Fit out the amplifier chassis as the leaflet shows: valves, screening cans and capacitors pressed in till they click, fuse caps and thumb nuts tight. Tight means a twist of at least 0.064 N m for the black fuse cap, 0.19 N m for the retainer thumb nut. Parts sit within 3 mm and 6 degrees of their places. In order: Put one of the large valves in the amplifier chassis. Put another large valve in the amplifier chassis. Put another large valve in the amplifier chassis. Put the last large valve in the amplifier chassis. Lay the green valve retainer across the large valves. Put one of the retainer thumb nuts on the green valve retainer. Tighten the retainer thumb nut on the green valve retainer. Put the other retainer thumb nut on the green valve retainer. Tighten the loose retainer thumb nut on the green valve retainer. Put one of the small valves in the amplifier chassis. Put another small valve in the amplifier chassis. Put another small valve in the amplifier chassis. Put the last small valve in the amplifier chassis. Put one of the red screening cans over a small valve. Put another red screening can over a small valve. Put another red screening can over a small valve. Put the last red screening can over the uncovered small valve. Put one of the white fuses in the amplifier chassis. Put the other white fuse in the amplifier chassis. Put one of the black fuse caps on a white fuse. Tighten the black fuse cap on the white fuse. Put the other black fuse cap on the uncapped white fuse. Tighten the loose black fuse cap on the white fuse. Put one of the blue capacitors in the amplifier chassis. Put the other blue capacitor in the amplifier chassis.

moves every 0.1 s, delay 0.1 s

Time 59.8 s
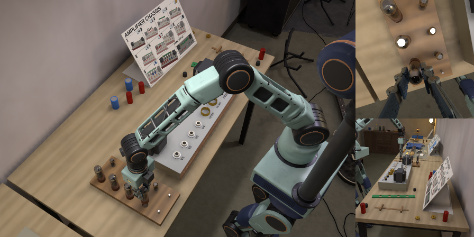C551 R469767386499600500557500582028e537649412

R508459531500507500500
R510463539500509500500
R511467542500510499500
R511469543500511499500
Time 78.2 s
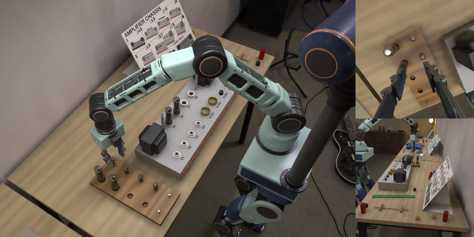C551 R442758411500600501567499574044e522649427

R490512478499497501500
R493510486
R497505494
R499501499
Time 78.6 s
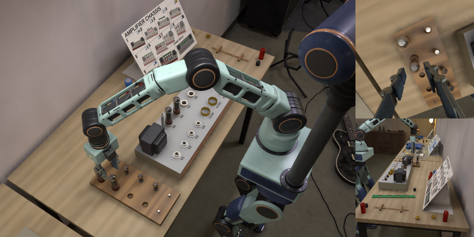C551 R439763403500600500564500577044e517655422

hold
R500500500
R500502500500500500508
R501508499
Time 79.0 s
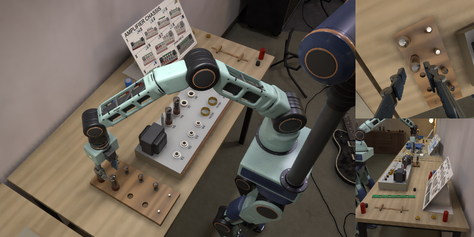C551 R438763403500600500564500577044e517655422

R502516498
R501525498
R500530500
R500525501
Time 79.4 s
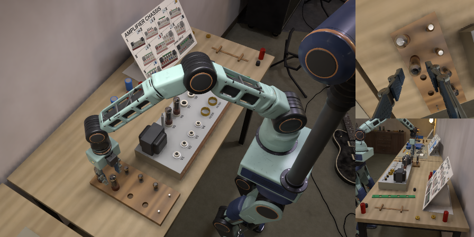C551 R439770402500600500564500577052e515658421

R500517500
R500507500
hold
hold
